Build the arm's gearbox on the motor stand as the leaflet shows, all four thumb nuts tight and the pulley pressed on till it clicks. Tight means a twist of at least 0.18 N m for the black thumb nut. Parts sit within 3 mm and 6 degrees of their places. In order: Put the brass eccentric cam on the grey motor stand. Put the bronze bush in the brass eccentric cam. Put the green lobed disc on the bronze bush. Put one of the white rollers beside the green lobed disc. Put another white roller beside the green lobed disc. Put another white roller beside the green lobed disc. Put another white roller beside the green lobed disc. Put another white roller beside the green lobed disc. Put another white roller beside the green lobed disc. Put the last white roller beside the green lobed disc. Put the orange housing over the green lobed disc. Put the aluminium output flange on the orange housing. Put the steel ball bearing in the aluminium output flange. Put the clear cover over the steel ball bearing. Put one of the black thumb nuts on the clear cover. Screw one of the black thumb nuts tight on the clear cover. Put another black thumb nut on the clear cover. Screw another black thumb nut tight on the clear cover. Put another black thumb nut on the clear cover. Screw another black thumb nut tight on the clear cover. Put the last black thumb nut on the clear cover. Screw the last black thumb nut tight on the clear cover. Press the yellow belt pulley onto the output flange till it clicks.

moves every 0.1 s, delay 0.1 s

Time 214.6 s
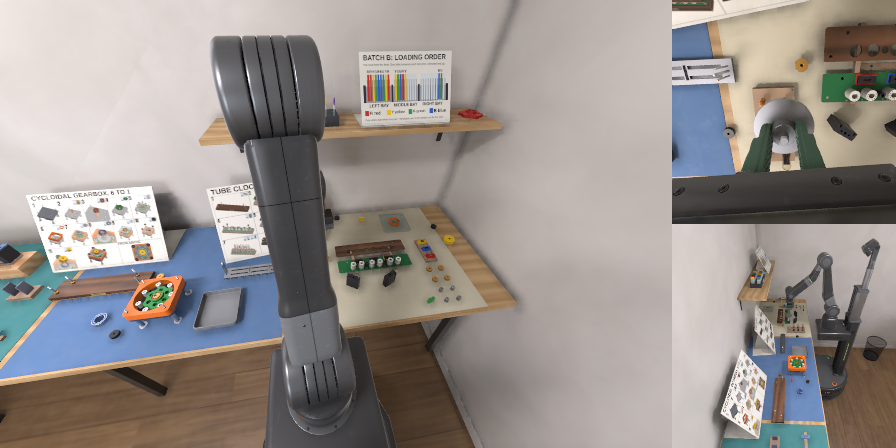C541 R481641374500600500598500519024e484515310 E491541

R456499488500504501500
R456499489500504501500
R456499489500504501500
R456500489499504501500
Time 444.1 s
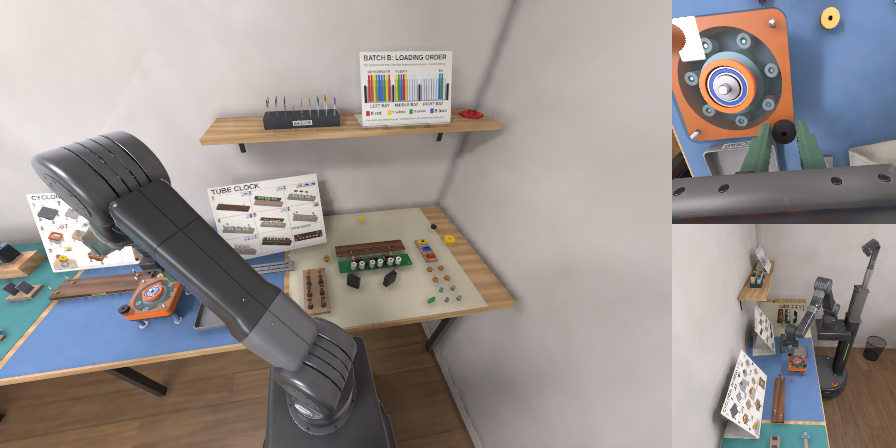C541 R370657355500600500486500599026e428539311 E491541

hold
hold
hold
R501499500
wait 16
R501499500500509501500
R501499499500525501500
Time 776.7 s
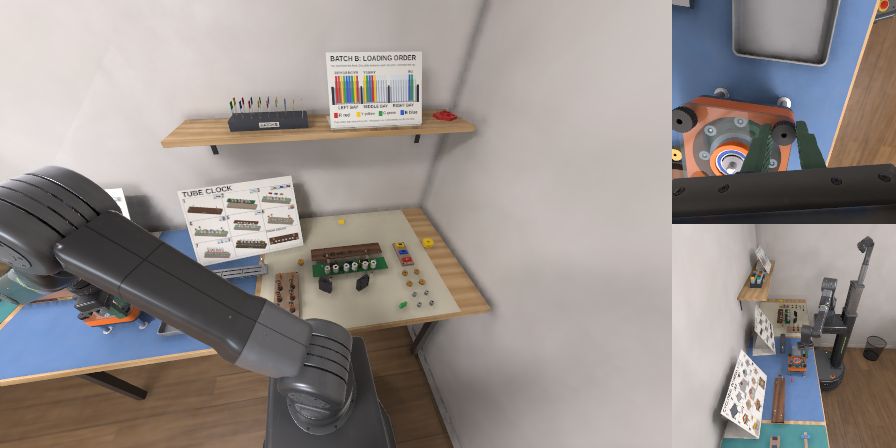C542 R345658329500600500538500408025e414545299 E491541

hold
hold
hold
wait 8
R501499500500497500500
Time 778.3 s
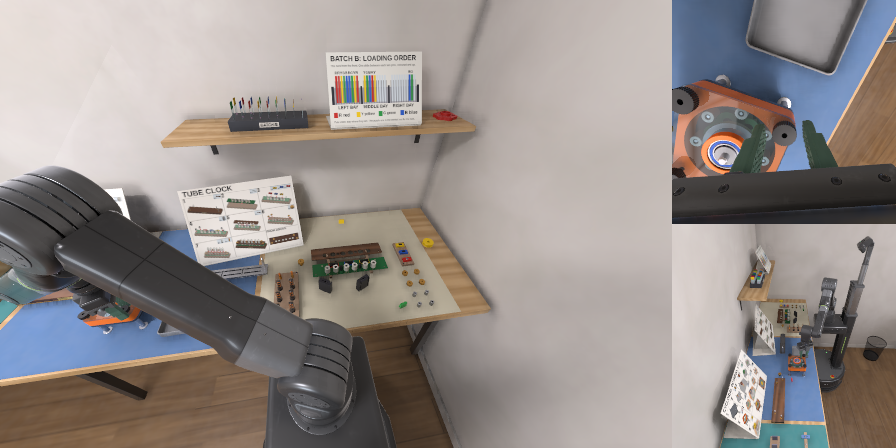C542 R345658329500600500565500424039e413545299 E491541

R502499499500470500500
R502499500500470500500
R501499500500470500500
R500499500500470500500
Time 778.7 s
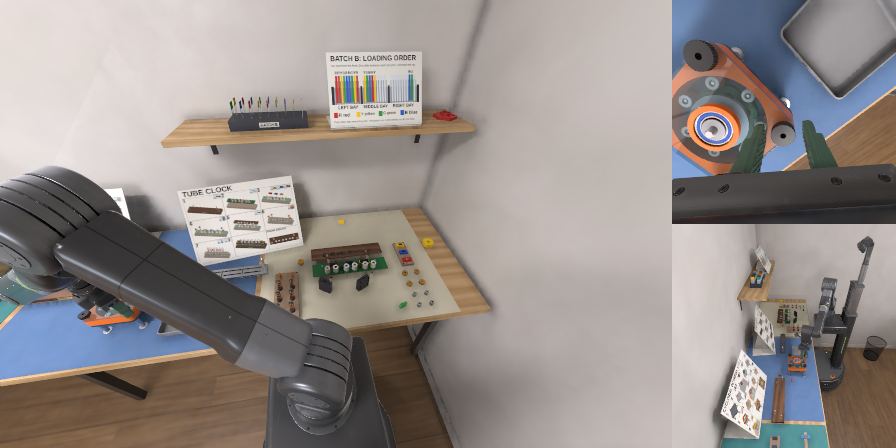C542 R345658329500600501592500462039e413545299 E491541

R501499500500470500500
R501499500500470500500
R501499500500470500500
R501500500500469500500
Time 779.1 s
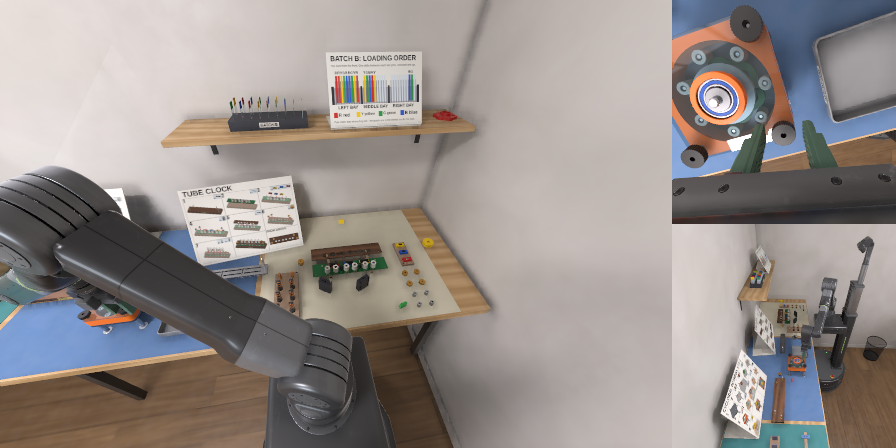C542 R345658329500600500600500507039e413544299 E491541

R501500500500469500500
R501499500500470500500
R501499500500470500500
R501499500500470500500
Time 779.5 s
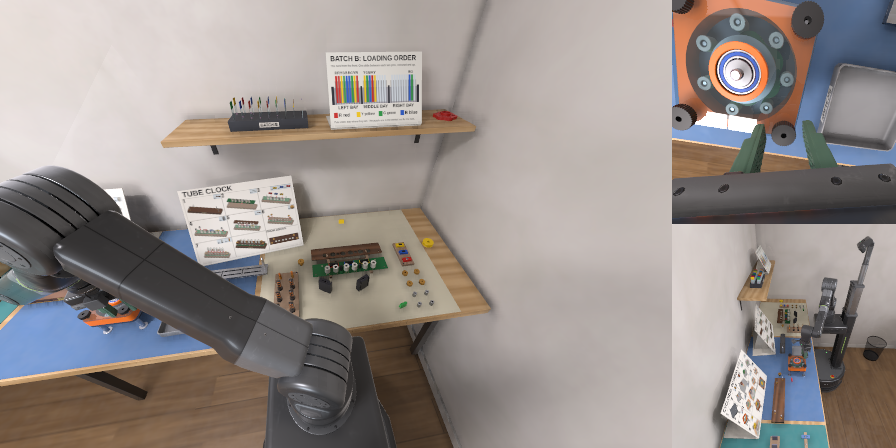C542 R345658329500600500586500551039e414544299 E491541

R501499500500470500500
R501499500500470500500
R501499500500470500500
R501499500500470500500
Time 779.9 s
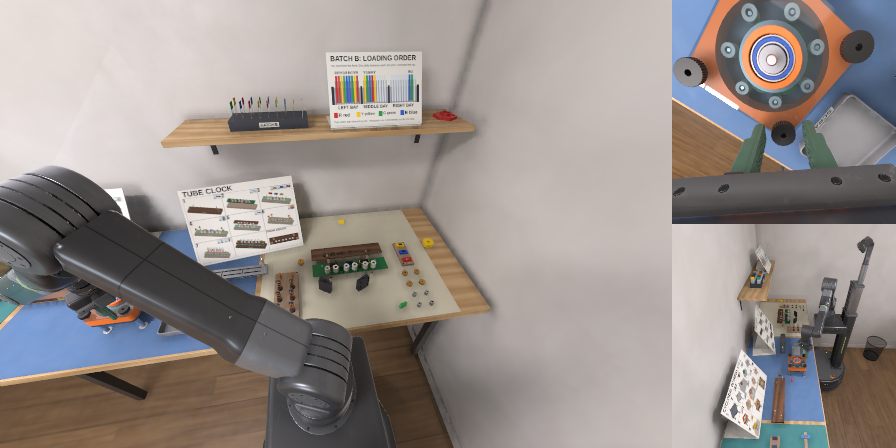C542 R344658329500600500559500581039e414544299 E491541

R501500500500470500500
R501500500500469500500
R501499499501469500500
R501499499501470500500
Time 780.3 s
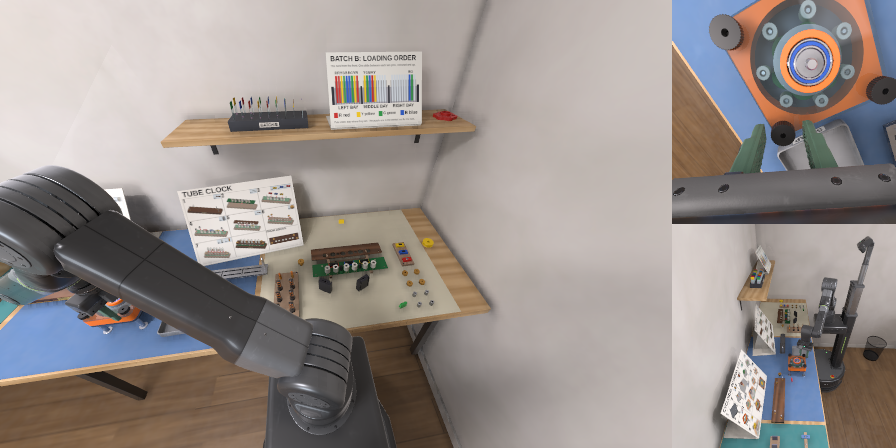C542 R344658329500600500510500600039e414544299 E491541

R501499500500470500500
R501499501500470500500
R501499500500473500500
R501499500500484500500
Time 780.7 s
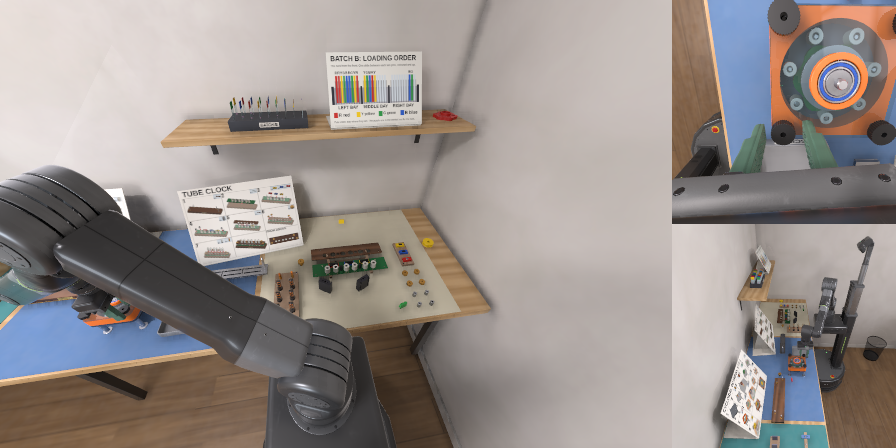C542 R344658329500600500470500596039e414544299 E491541

hold
hold
hold
R500500499500500500500
hold
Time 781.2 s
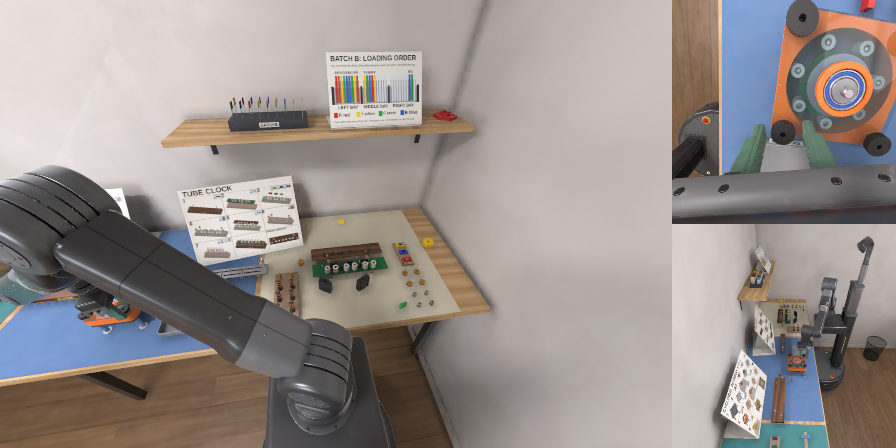C542 R344658329500600500462500593039e414544299 E491541

hold
hold
R502499500500500500493
hold
R501499500
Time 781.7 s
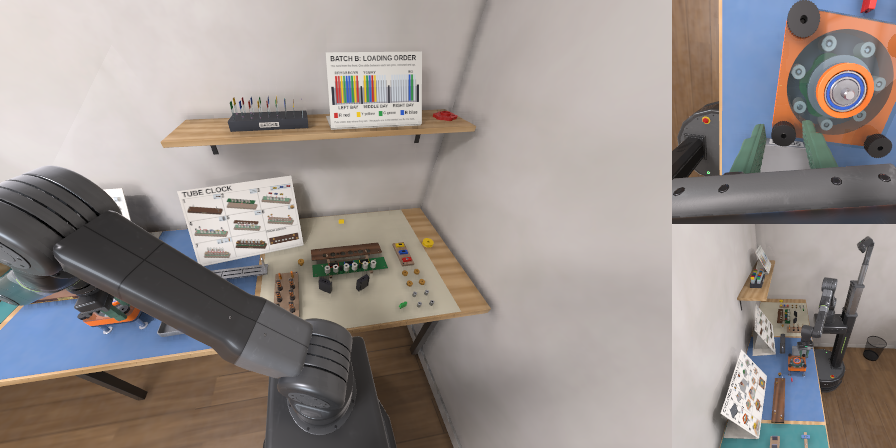C542 R344658329500600500462500592039e414544299 E491541

R501499500500500500504
R501499500500500500504
R501499500500500500493
hold
hold
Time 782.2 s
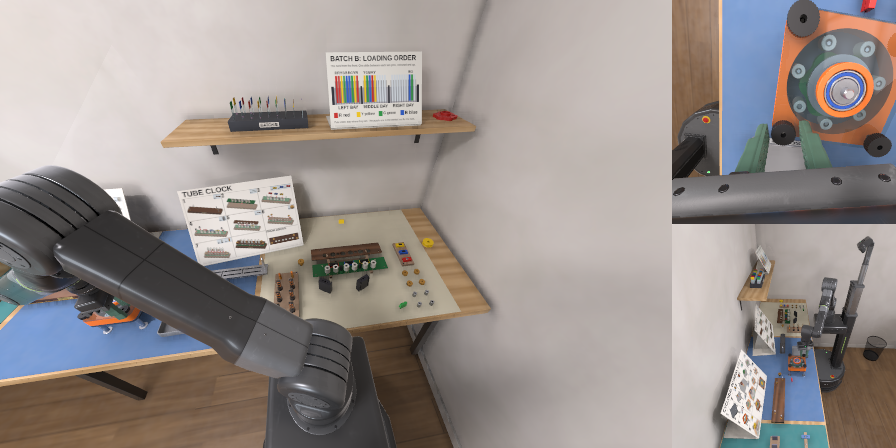C542 R344658329500600500462500592032e414544299 E491541

R501499499500500500504
hold
R501499500500500500493
hold
R501500500
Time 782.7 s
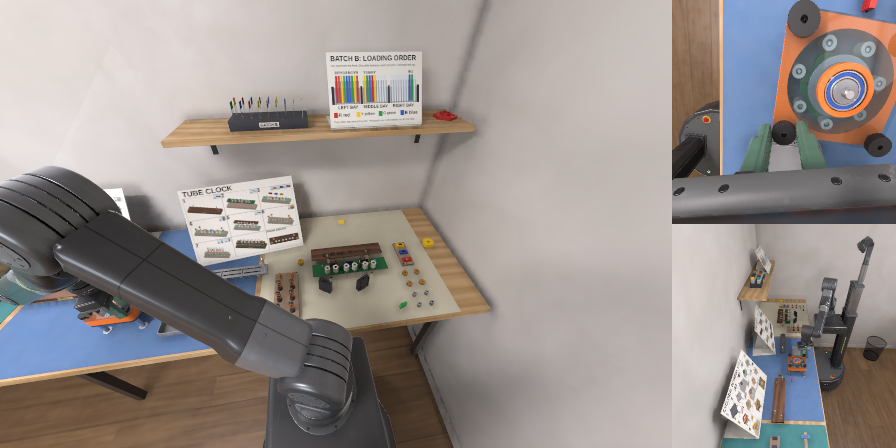C542 R344658329500600500462500592026e414544299 E491541

R501500500500500500504
hold
R501499500500500501504
hold
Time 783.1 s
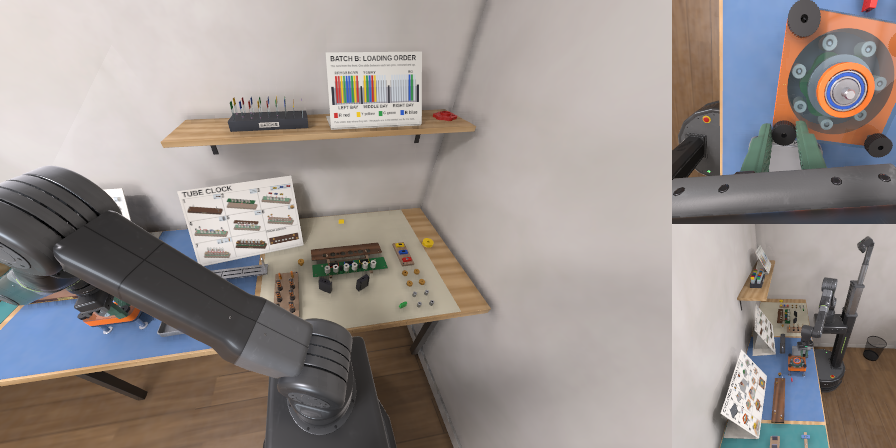C542 R344658329500600500462500592025e414544299 E491541

hold
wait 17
R501499500500504500500
R501499500500518500500
R501499500500532500500
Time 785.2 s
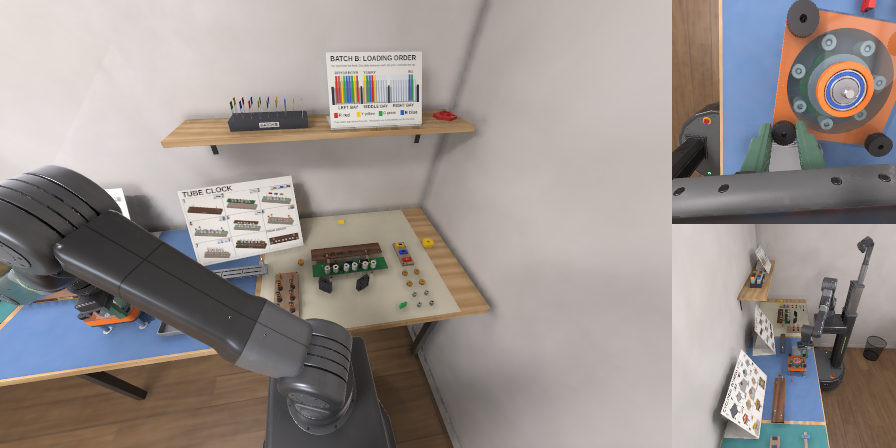C542 R344658329500600500467500595026e414544299 E491541

R500499500500536500500
R500499500501527500500
R501499500501518500500
R502499500500514500500
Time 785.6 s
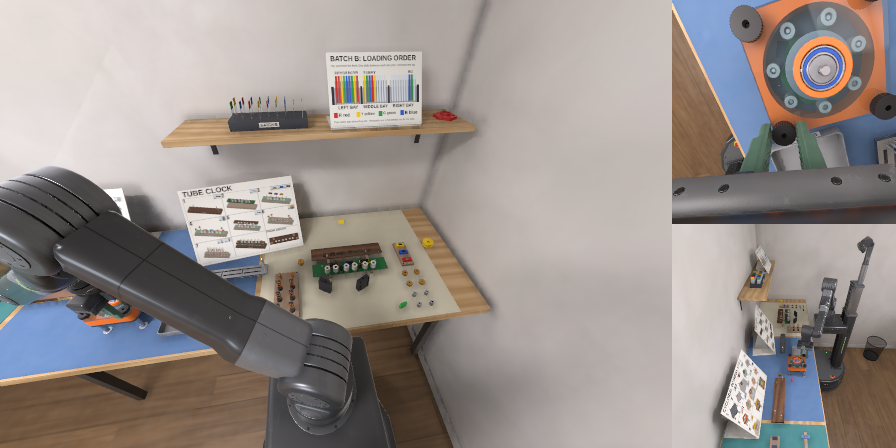C542 R344658329500600501511499599026e413545299 E491541

R502499500500513500500
R501499500500513500500
R500499500500513501500
R501499500500513501500
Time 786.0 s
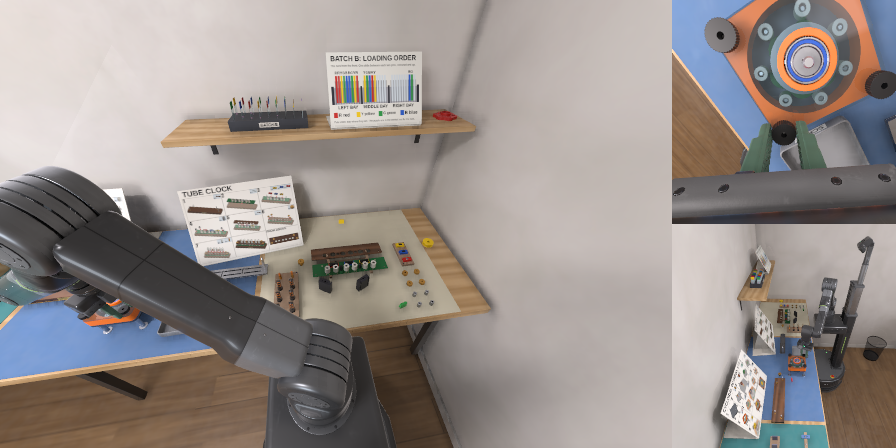C542 R344658329500600500531500595025e413545299 E491541

R501499500500513500500
R501499500500516500500
R501500500500526500500
R501500500500535500500
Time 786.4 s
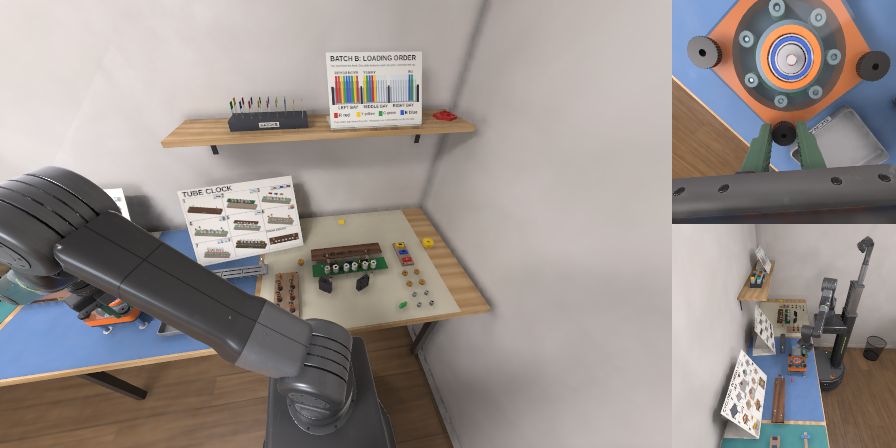C542 R344658329500600500553500585026e413545299 E491541

R501499500500536500500
R501499500500527500500
R501499500501518500500
R501499500501514500500
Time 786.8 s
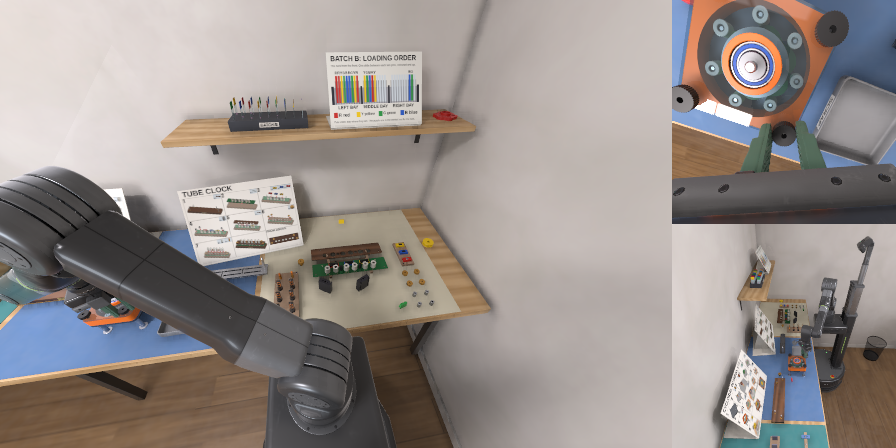C542 R344658329500600500585500553025e413545299 E491541

R501499500500513500500
R501499500500513500500
R501499500500513500500
R501500500500514501500
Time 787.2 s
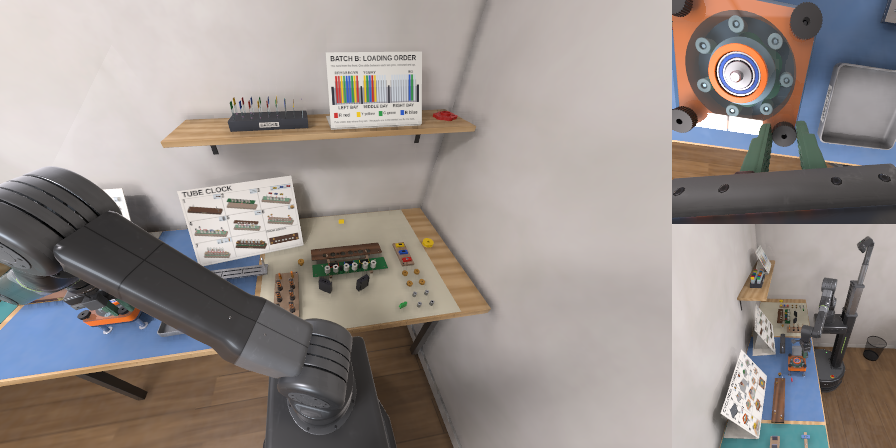C542 R344658329500600501594499535026e413545299 E491541

R501500500500514501500
R501500500500515500500
R501499500500525500500
R501499500500535500500
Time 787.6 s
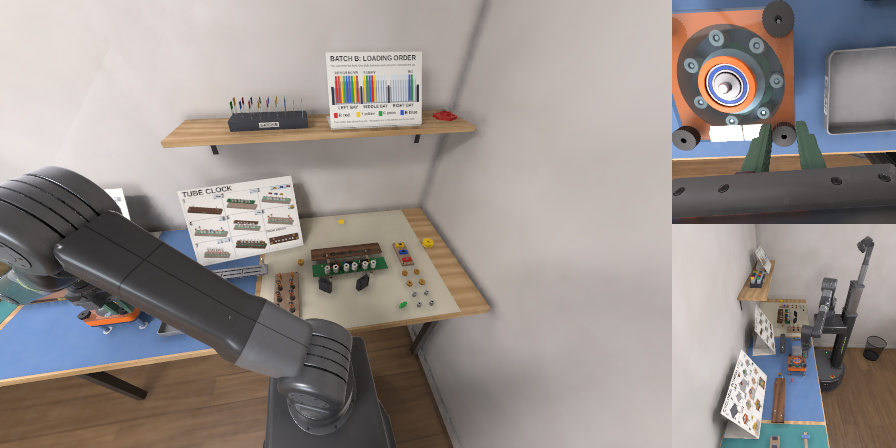C542 R344658329500600501599500512025e413545299 E491541

R501499499500539500500
R501499500500539500500
R501499500500539501500
R500499500500539500500
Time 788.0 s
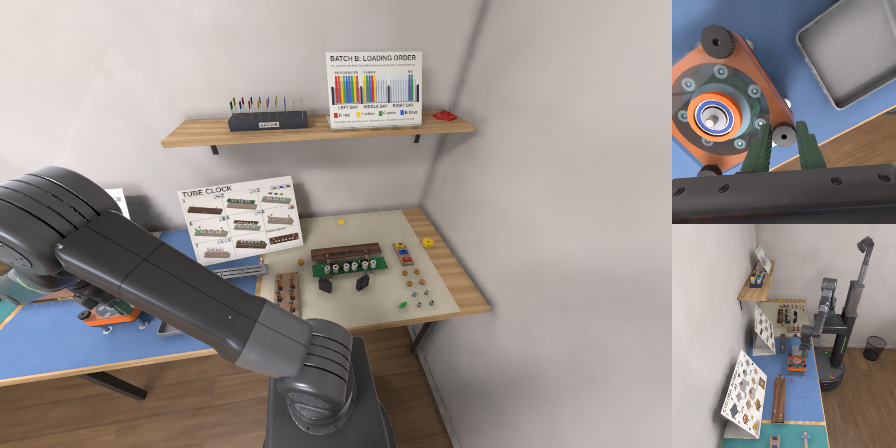C542 R345658329500600500589500455025e413545299 E491541

R501499500500540500500
R501499500500540501500
R501499500500535501500
R501499500500521500500
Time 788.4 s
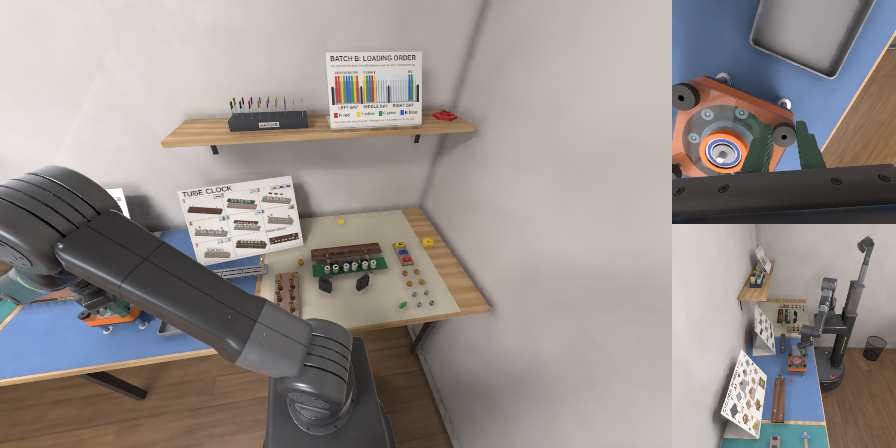C542 R345658329500600500549500413026e414544300 E491541

hold
hold
R501499500500500500515
R501499500500500500514
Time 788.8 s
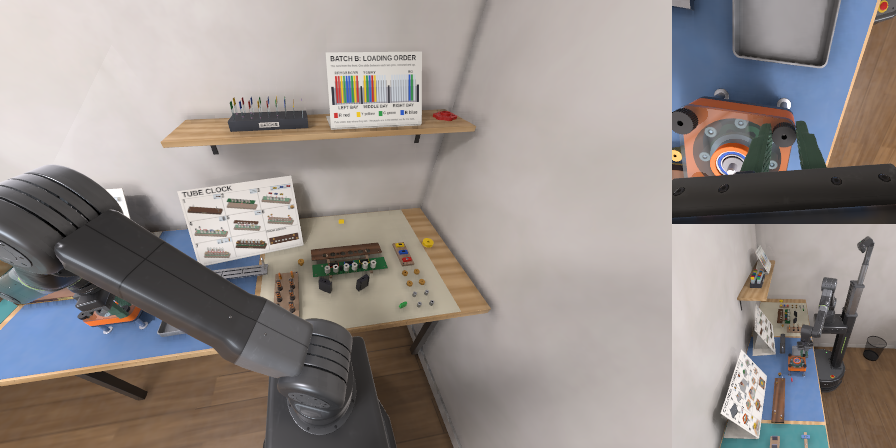C542 R345658329500600500538500408025e414544299 E491541

hold
hold
hold
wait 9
R501499500500497500500
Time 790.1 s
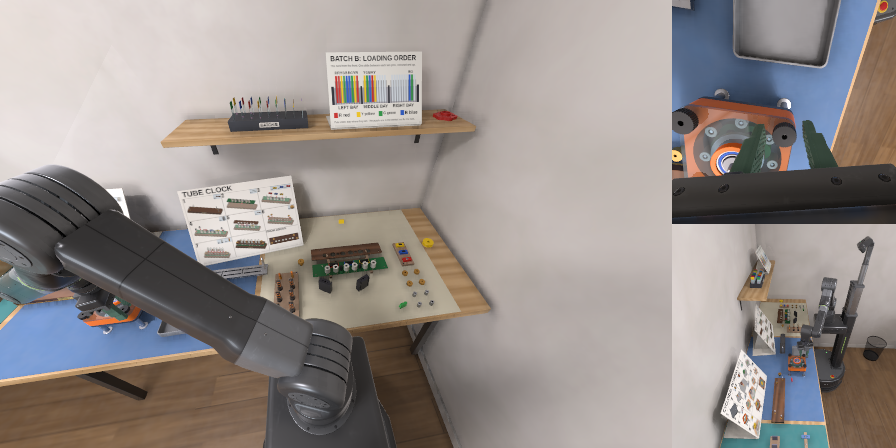C542 R345658329500600500538500408039e414544299 E491541

R501499500500486500500
R501500500500475500500
R501500499500470500500
R500499499500469500500
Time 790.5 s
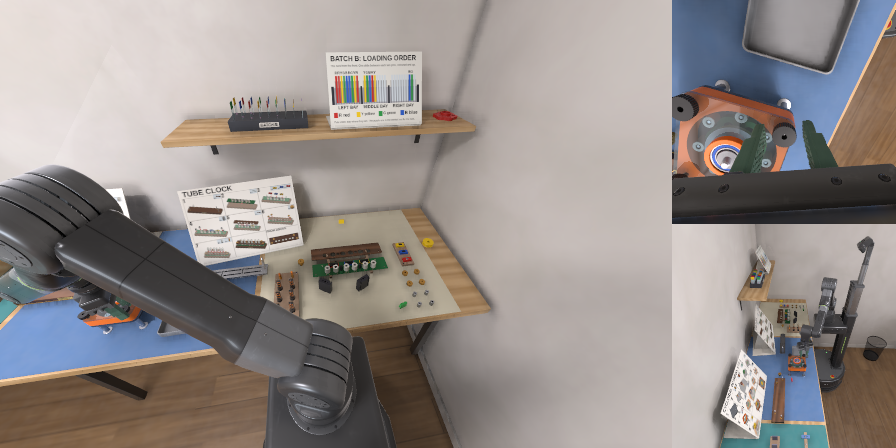C542 R345658329500600500561500421039e414544299 E491541

R500499499500470500500
R501499500500473500500
R501499500500484500500
hold
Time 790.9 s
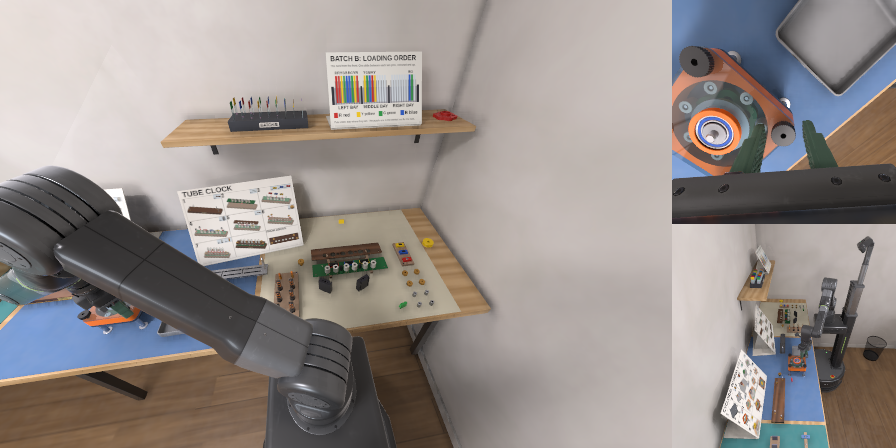C542 R345658329500600500588500453039e413545299 E491541

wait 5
R501499500500500500461
hold
hold
R501500500
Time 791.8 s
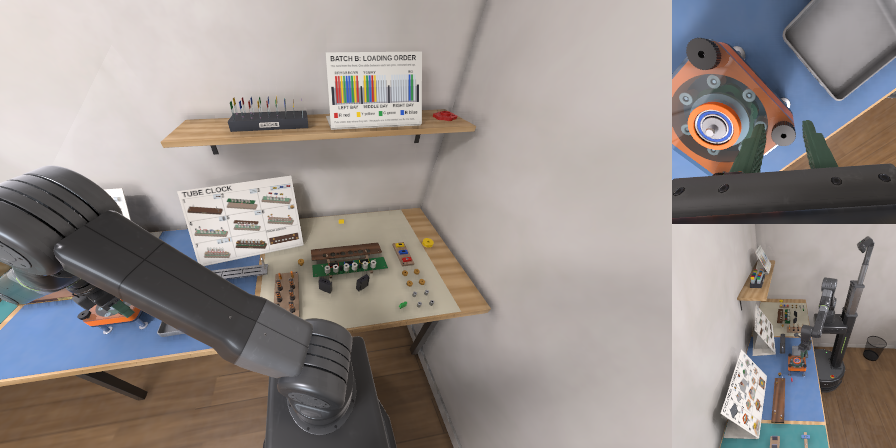C542 R345658329500600500589500454036e413545299 E491541

hold
hold
hold
hold
hold
hold
R501499500
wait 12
R501499500500501500500
R501499500500505500500
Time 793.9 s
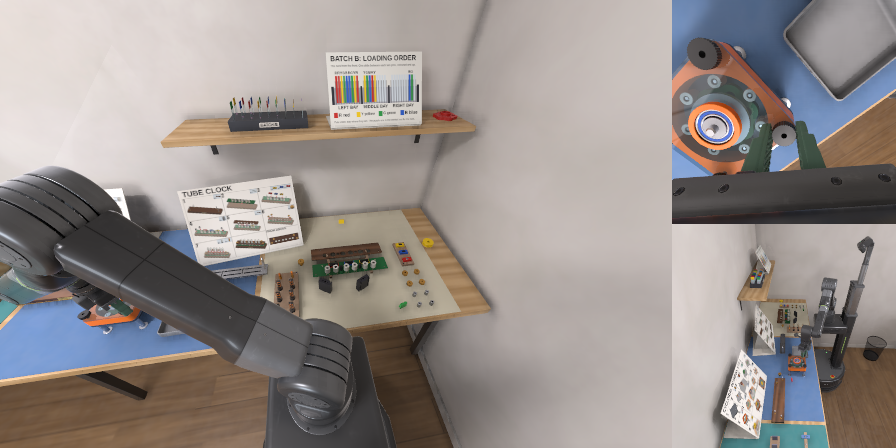C542 R345658329500600500589500454025e413545299 E491541

R501499500500509500500
R501499500500510500500
R501499500500508500500
R501499500500505500500
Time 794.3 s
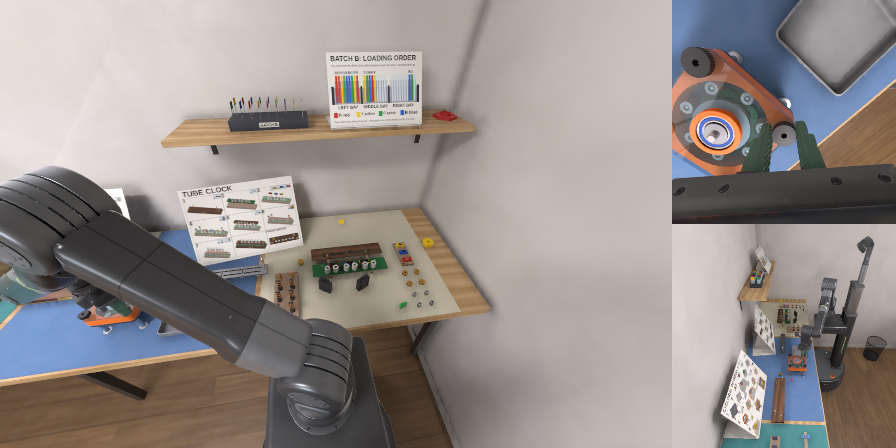C542 R345658329500600500583500444025e413545299 E491541

R501499500500504500500
R501499500500505501500
R501499500500505501500
R501499500500504500500
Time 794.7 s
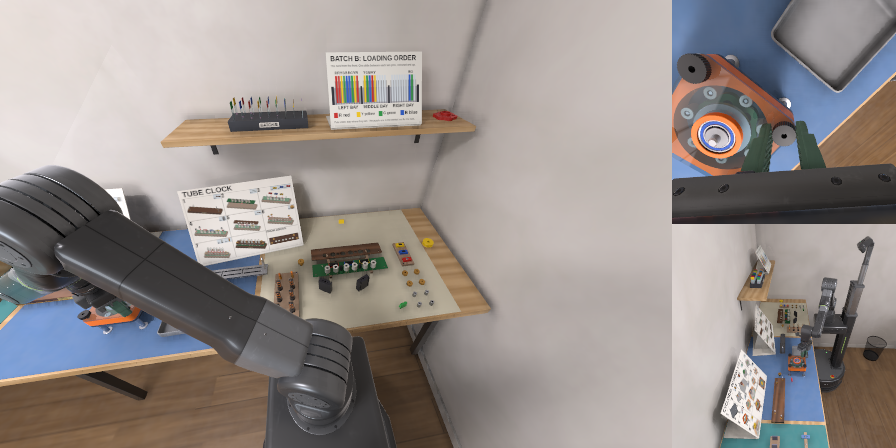C542 R345658329500600500579500439025e414544299 E491541

R501499500500504500500
R501499500500504500500
R501499500500504500500
R501499500500504500500
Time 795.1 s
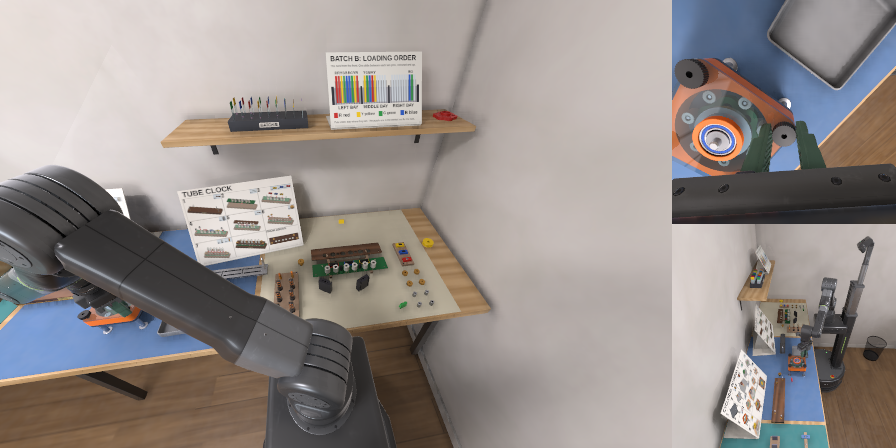C542 R345658329500600500576500435025e414544299 E491541

R501499500500504500500
R501499500500504500500
R501499500500504500500
R501499500500504500500
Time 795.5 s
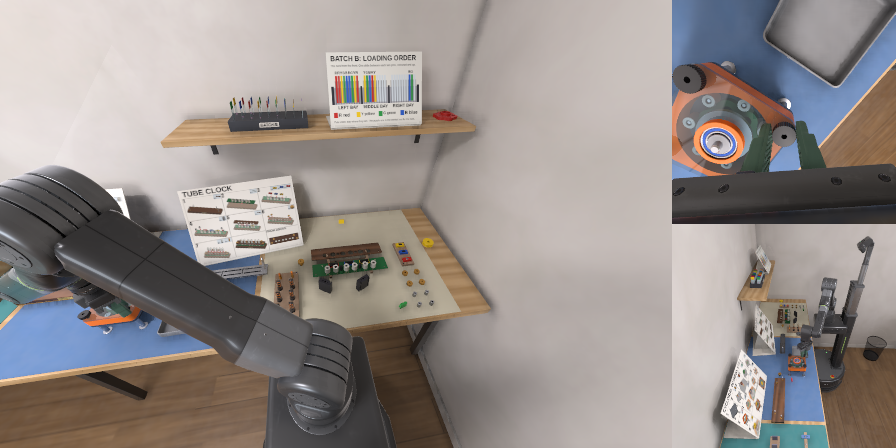C542 R345658329500600500573500432025e414545299 E491541

R500499500500504500500
R500499499500504500500
R500499499500504501500
R501499500500505501500
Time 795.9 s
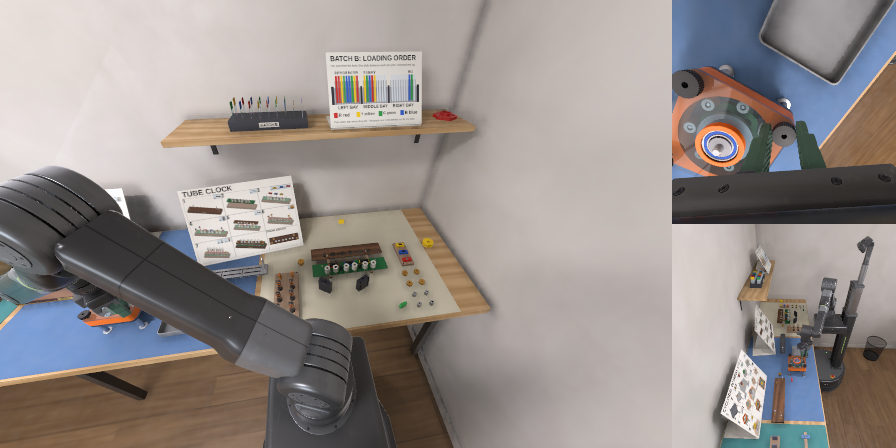C542 R345658329500600500569500428025e413545299 E491541

R501499500500507500500
R501499500500509500500
R501499500500511500500
R501499500500511500500
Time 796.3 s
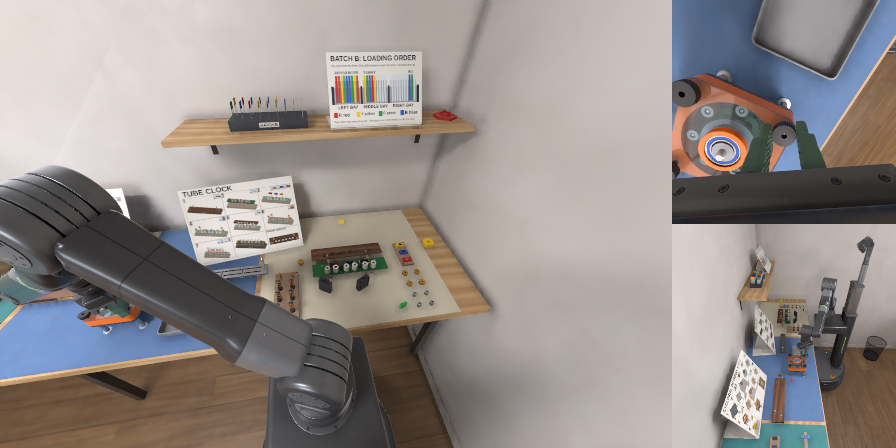C542 R345658329500600500559500420025e414544299 E491541

R501499500500510500500
R501499500500510500500
R501499500500510500500
R501499500500511501500
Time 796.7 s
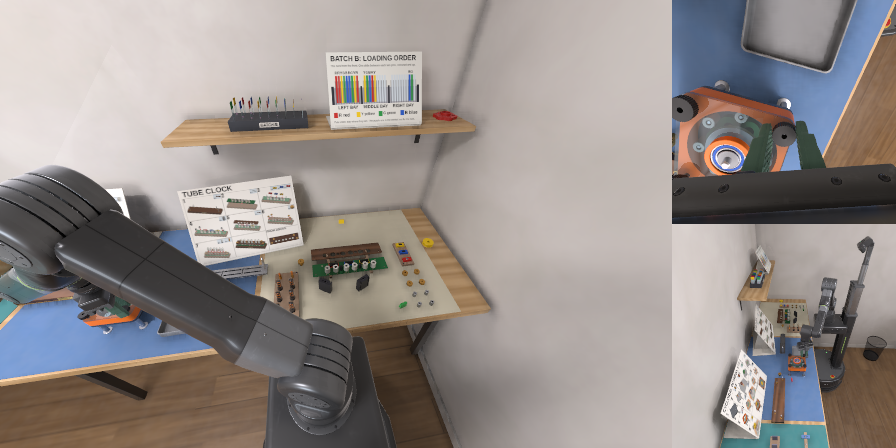C542 R345658329500600500547500412025e414544300 E491541

R500499500500510501500
R501499500500506500500
R501499500500498500500
hold
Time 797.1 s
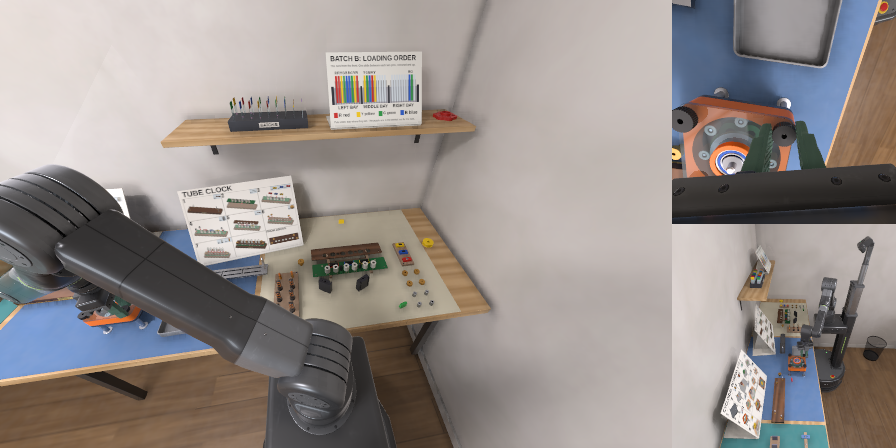C542 R345658329500600500541500409025e414544300 E491541

hold
hold
hold
R501499500500499500515
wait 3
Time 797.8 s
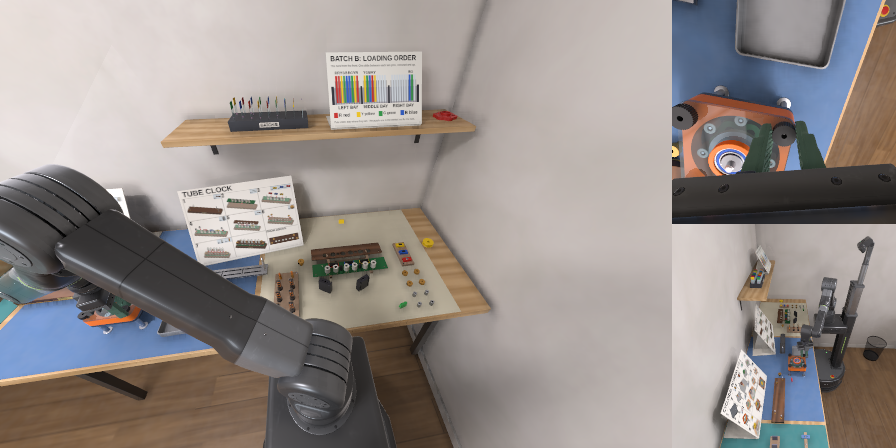C542 R345658329500600500542500409028e414544300 E491541

hold
hold
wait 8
R501492500500500500520
R502484500
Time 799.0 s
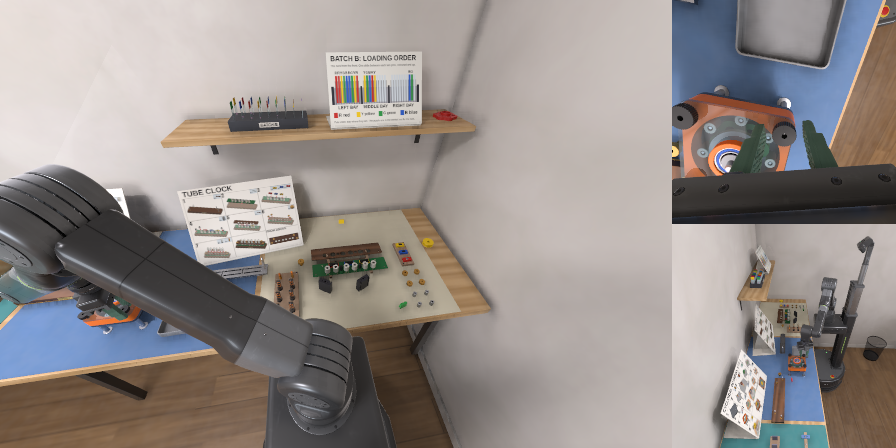C542 R345658329500600500543500409040e414544299 E491541

R504476501
R509472503
R524478508501501500500
R540487513
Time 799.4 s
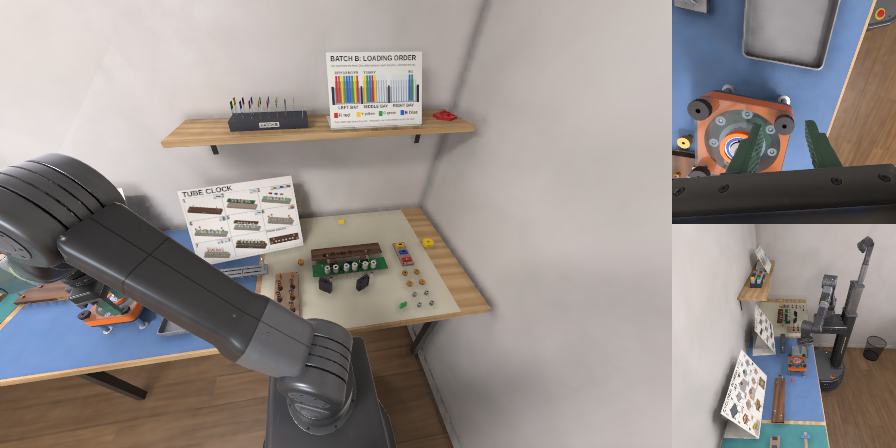C542 R348648330500600500542500409060e421537299 E491541

R547493515500501500500
R548496516500501500500
R548498517500502500500
R547497517
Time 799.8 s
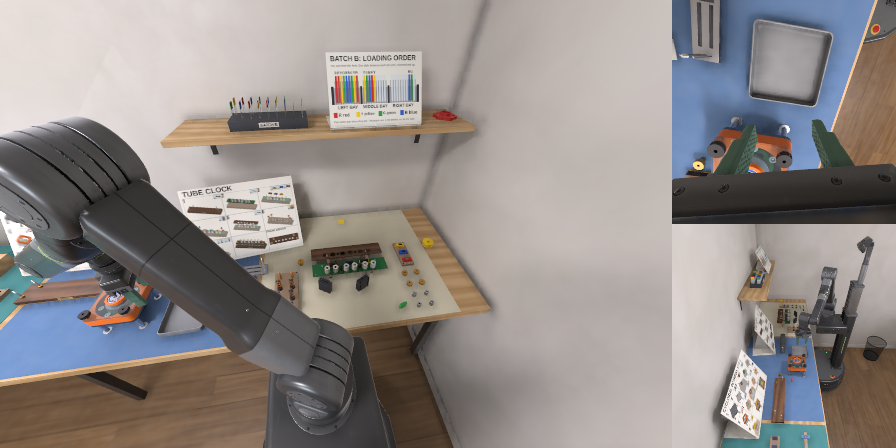C542 R368645337499600501541501409060e434528302 E491541

R547496517500501500500
R548497517500501500500
R548498517500502500500
R548498516
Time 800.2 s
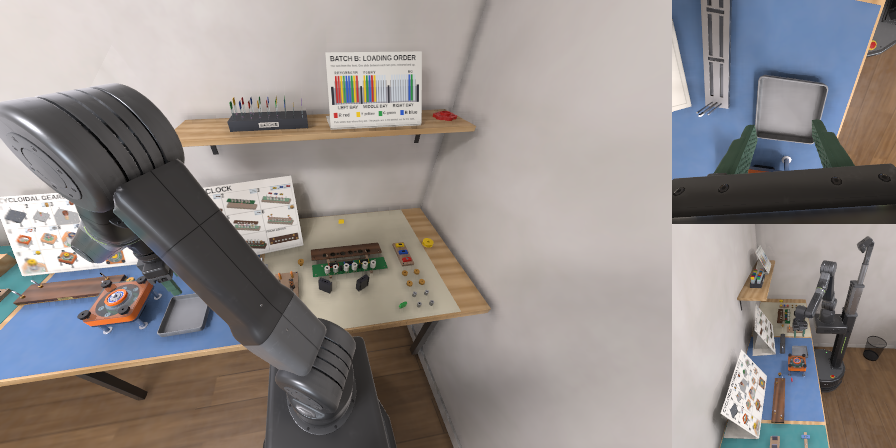C542 R389644345499600500539501408060e446522304 E491541

R548498516500501499500
R549499517500501499500
R549500517500502499500
R549500517
